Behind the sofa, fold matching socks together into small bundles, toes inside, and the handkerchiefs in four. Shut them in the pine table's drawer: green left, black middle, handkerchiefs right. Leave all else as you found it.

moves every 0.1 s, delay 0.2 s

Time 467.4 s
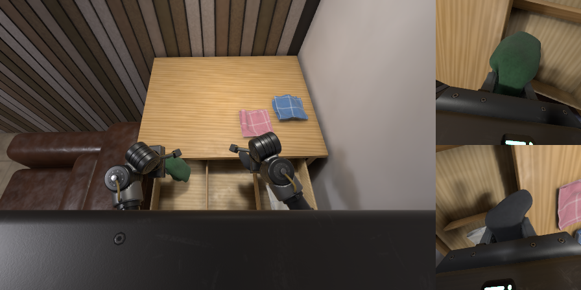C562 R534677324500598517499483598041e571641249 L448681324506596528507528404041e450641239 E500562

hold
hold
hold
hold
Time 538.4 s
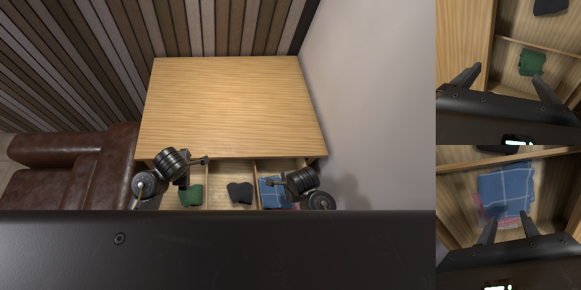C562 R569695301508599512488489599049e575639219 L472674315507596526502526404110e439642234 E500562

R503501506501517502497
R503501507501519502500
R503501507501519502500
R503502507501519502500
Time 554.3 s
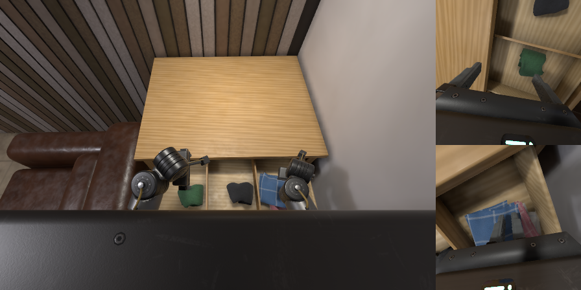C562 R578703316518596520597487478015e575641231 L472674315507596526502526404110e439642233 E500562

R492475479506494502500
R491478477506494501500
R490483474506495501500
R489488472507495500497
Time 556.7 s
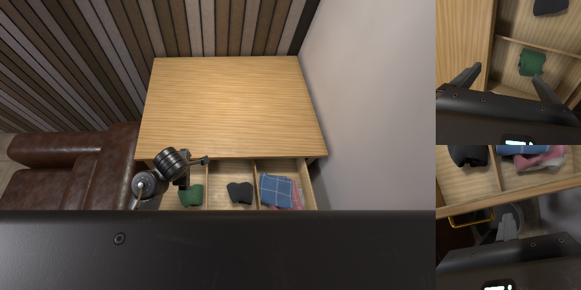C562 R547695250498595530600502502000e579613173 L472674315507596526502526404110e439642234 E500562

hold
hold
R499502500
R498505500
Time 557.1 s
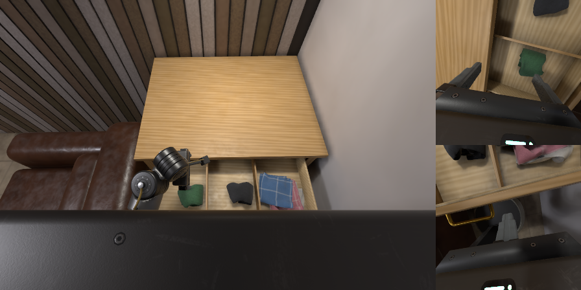C562 R546696250497596528600503502000e579614173 L472674315507596526502526404110e439642234 E500562

R498509501499500500500
R498510503
R498510506
R498508509
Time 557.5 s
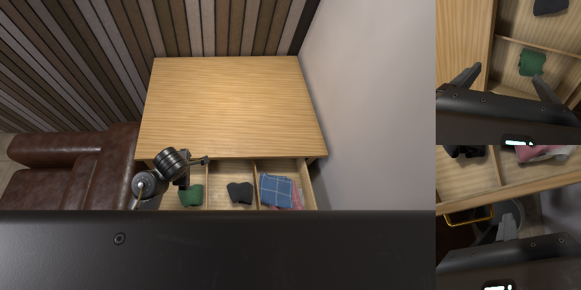C562 R546699250497596527600503502000e579615175 L472674315507596526502526404110e439642234 E500562

R498505511
R498503512
R499502510501500501500
R500501507
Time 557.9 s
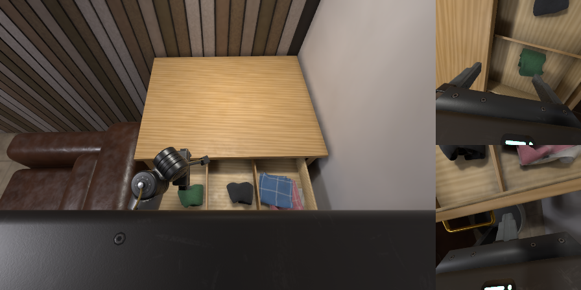C562 R545701254497596527600503502000e578619178 L472674315507596526502526404110e439642234 E500562

R501500510502500500500
R500499515502500500500
R500499519503500500500
R500499522503500501500 L500500501
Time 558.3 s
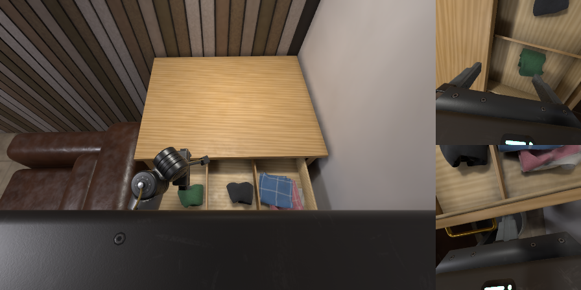C562 R545702259496596529600503502000e578620181 L472674315507596527502526404110e439642234 E500562

R500499525503500501500
R500499527504500501500
R500499528504500501500
R500499527503500501500
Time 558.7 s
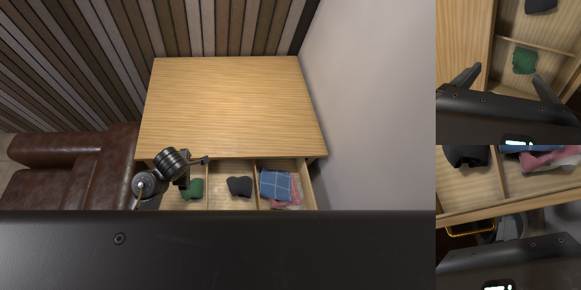C562 R545702267495595532600504502000e579624185 L472674315507596526502526404110e439642234 E500562

R500499528503500501500e503511518
R500499528e503511519
R500499528503500501500
R500499528
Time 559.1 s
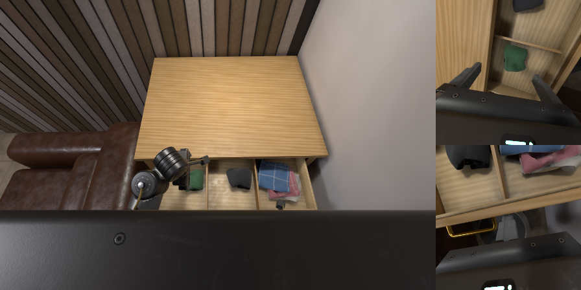C562 R545702277494594534600506502000e580628192 L472674315507596526502526404110e440642234 E500562

R500499528502500501500
R500499528502500501500
R500499528502500501500
R500499528503500501500
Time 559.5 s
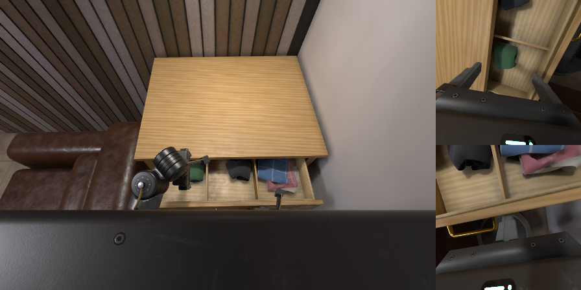C562 R545702287492593536600507503000e580632199 L472674315507596526502526404110e440642234 E500562

R500499528
R500499527502500501500
R500499528
R500499528
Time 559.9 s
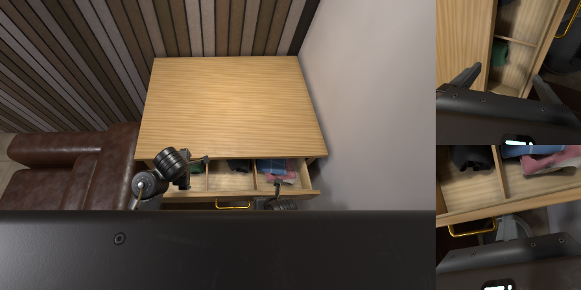C562 R544702297491592538600508503000e578635206 L472674315507596526502526404110e439642234 E500562

R500499528
R500499527
R500499527502500500500
R501499528
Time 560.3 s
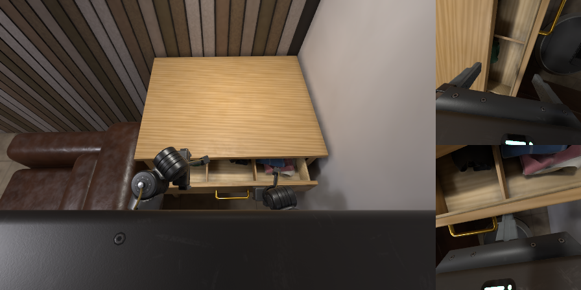C562 R544702307491592538600509503000e575638214 L472674315507596526502526404110e439642234 E500562

R501499528501500499500
R501499528501501498500
R500499526501501498500
R500499525501501498500
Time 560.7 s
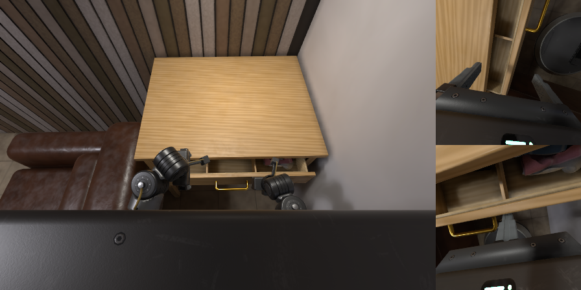C562 R544702317492592538600507503000e573640223 L472674315507596526502526404110e440642234 E500562

R500499522501500498500
R500499519501500498500
R501499516501500498500
R501499513
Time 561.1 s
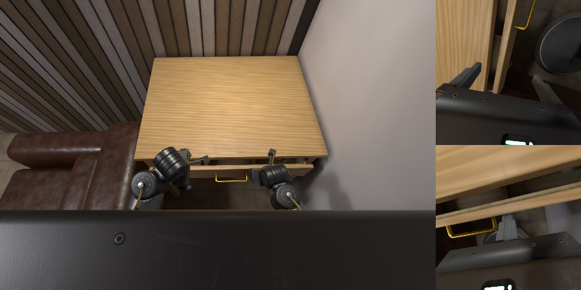C562 R544702325495592538600505502000e573641231 L472674315507596526502526404110e439642234 E500562

R501499509
hold
hold
hold
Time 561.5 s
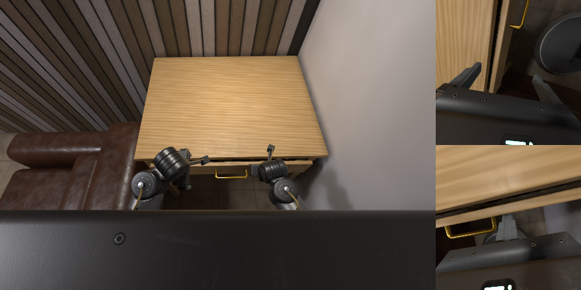C562 R544702328496592538600504503000e572642234 L472674315507596526502526404110e440642234 E500562

hold
R500499505502501499500
R500499507
R500499509502501500500
R500499509
R501499508
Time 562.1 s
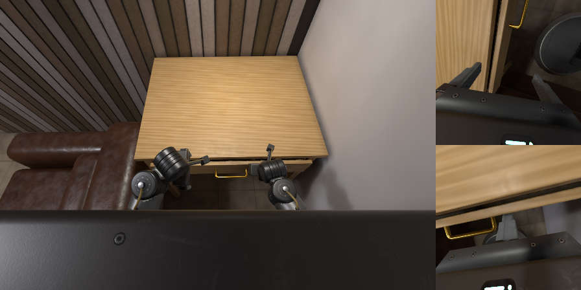C562 R544702329497592540600503502000e573642236 L472674315507596526502526404110e439642234 E500562

R501499507
R501499507
R501499507
R501499506
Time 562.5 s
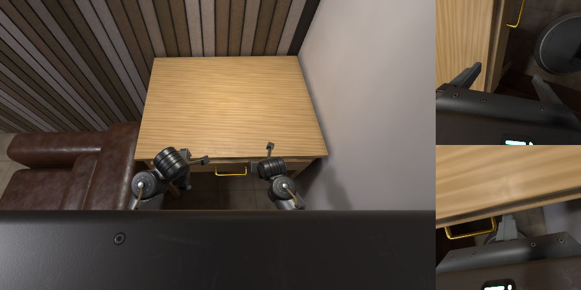C562 R544702331496592540600503501000e572642237 L472674315507596526502526404110e440642234 E500562

R500499506
R500499505
R500499505
R501499505
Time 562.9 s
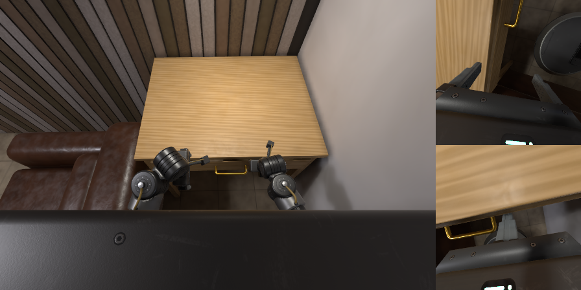C562 R544702333497592540600503501000e572642239 L472674315507596526502526404110e440642234 E500562

R501499506
R500499506
R500499505
R500499505
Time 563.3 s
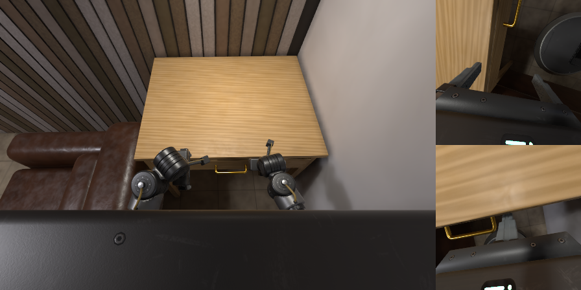C562 R544702334496592540600503501000e571642240 L472674315507596526502526404110e440642234 E500562

R500499505
R500499506
R500499506
R501499507
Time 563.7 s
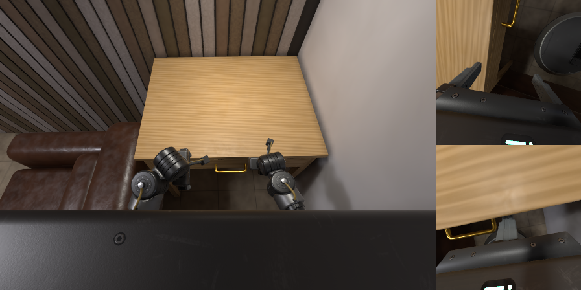C562 R544702335497592540600503501000e571642241 L472674315507596526502526404110e439642234 E500562

R501499509
R500500501500500500500
R500500501501500500500
hold
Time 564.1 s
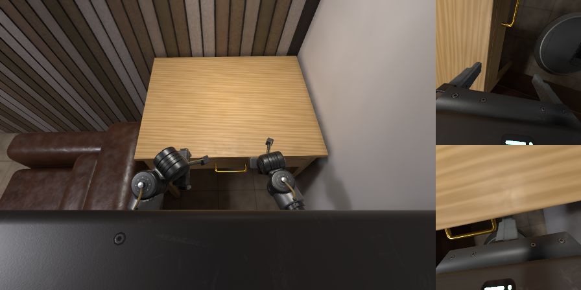C562 R544702336497592539600503502000e570642241 L472674315507596527502527404110e440642234 E500562

hold
hold
hold
R501498496501500500510 L499501497501500499500
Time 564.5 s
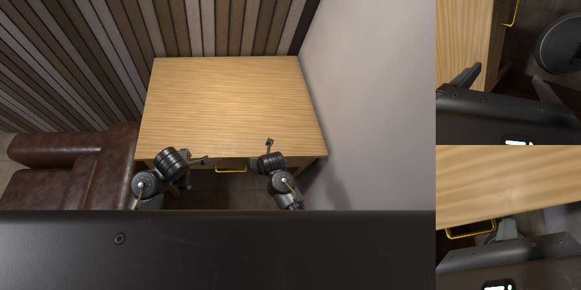C562 R544702335496592539600503502000e571642240 L472674315507596526502526404110e439642234 E500562

R501497488501500500521 L499501493503500497500
R503496477 L498502488503500496500
R504494471500500499536 L497502484503500496500
R506491469499500500500 L497502484502500497500
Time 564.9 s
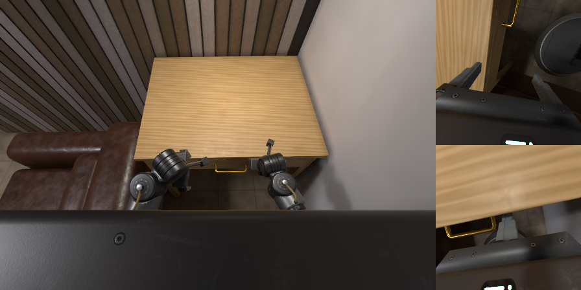C562 R544701331496592540600503502009e573642235 L472674313510595529503529404110e437642229 E500562

R507490470498500501523 L498502487501500498500
R508490470497500501500 L498502489
R509489471497500500517 L498502488500501499500
R510488471497500500500 L499502487499501499500
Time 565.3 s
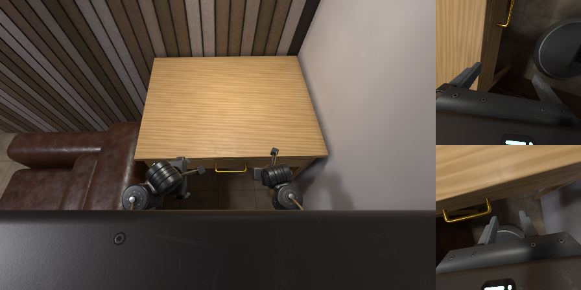C562 R547697318496592538600504502054e577640225 L471675307513594531504531405110e434641223 E500562

R510488470498500501515 L499502486
R509489470498500501500 L499501486498500500500
R508490471497500500507 L498502486
R507492477 L498502488498500500500
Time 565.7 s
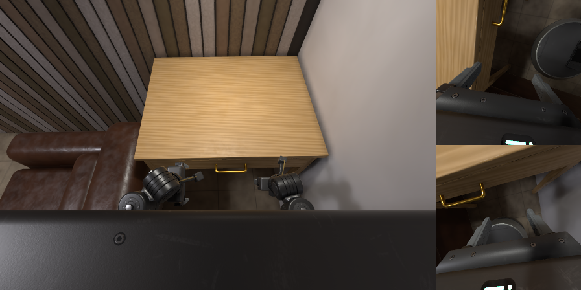C562 R551692306495593535600505502083e579637214 L470676301514595529503529404110e434639217 E500562

R506494484498500500500 L498501492498500501500
R503496491 L500500495
hold
R500500500
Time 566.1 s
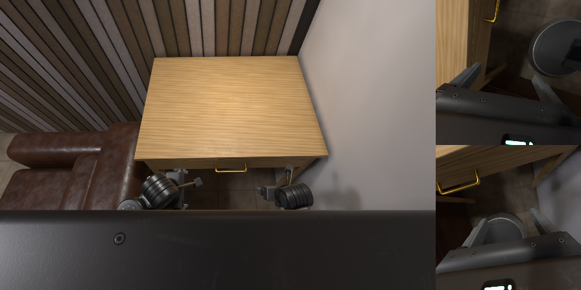C562 R553689299495594533600505501090e580635207 L469676298514595527503527404110e434639214 E500562

hold
hold
hold
hold
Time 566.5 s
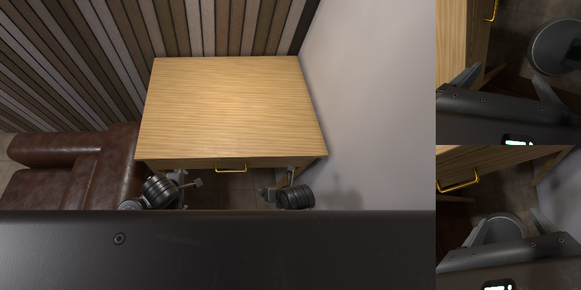C562 R553689298495594532600504502090e581635207 L470676297513595527503527404110e434639214 E500562

hold
hold
hold
hold
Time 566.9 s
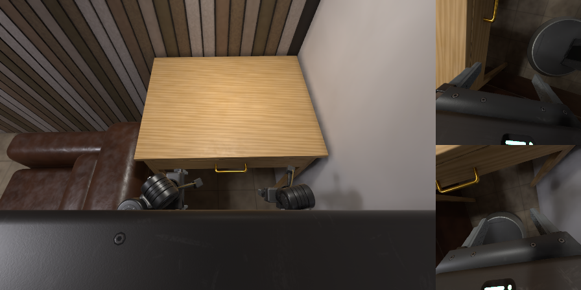C562 R553689299495594532600504501090e581635207 L470676297513595527503527404110e434639214 E500562

hold
hold
hold
hold
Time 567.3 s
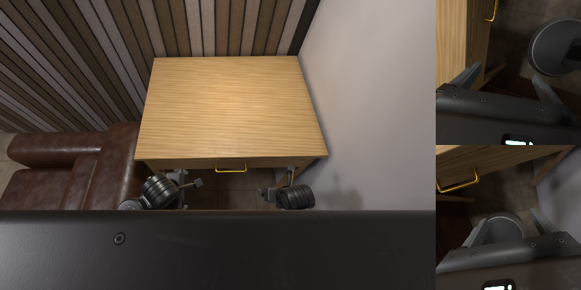C562 R553689299495594532600504501090e581635207 L470676297513595527503527404110e434639214 E500562

done
